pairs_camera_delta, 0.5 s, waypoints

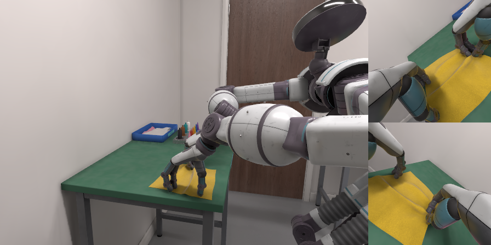R 53 181 1022, 1 98 21, -100 -1 8, 0, tips 23 57 150, 29 77 153, 6 63 152. L 7 222 829, -1 98 21, 91 10 -40, 80, tips 21 -8 153, 30 -105 155, 6 -110 154. Base. Camera 413, 0 -98 -21

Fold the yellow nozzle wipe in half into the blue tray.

R: position x=+0 y=+1 z=+0 thumb thumb_x=+1 thumb_y=+14 thumb_z=-6 index index_x=+0 index_y=-9 index_z=-3 middle middle_x=+0 middle_y=-3 middle_z=-2 | L: position x=+3 y=+2 z=-1 rotation rx=+0.0 ry=+0.0 rz=-0.2 grip=-33 thumb thumb_x=+1 thumb_y=-18 thumb_z=-1 index index_x=+0 index_y=+13 index_z=-1 middle middle_x=+0 middle_y=+15 middle_z=+0 | base forward=+0 left=+0 turn_left=+0.0
